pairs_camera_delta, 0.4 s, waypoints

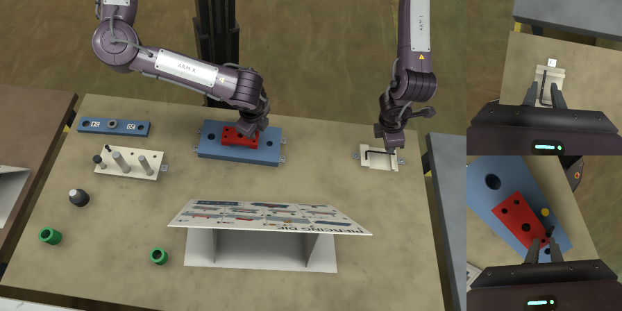R 67 -75 971, 12 33 93, 58 -79 21, 20. L 479 -32 955, 34 45 82, -6 89 -46, 26. Base. Camera 902, -1 -47 -89

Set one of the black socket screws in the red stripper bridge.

R: position x=+0 y=-1 z=-1 rotation rx=-6.2 ry=-16.5 rz=-46.6 | L: position x=+0 y=+0 z=+0 | base forward=+0 left=+0 turn_left=+0.0
